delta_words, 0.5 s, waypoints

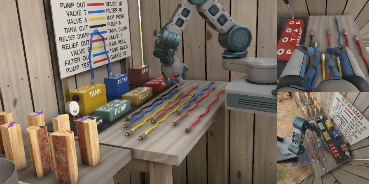R 179 359 1553, 34 70 63, 39 50 -77, 33, tips 0 -26 157, 26 0 158, 0 26 158, -26 0 157. Base. Camera 445, -2 26 97, 100 7 0

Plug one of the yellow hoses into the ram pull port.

R right 1 down 19 away 1 tipaway 1 ccw 2 open 1i500500499m500501500r500500500 B500500500
